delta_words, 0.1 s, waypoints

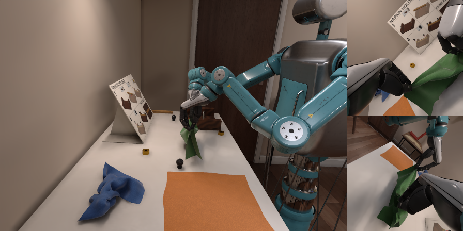R 111 319 955, 1 100 0, -23 0 -97, 0, tips 13 34 124, 19 46 124, 4 46 124. L 74 291 792, 0 100 0, 99 0 -11, 0, tips 14 -37 125, 19 -51 126, 3 -48 125. Base. Camera 436, 1 30 95, 100 -4 0

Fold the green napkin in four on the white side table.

R left 33 up 23 away 15 ccw 3t503517494i500490496m501496498 L left 18 up 8 away 2 cw 2 open 1t503481493i501514494m501504498 B500500500
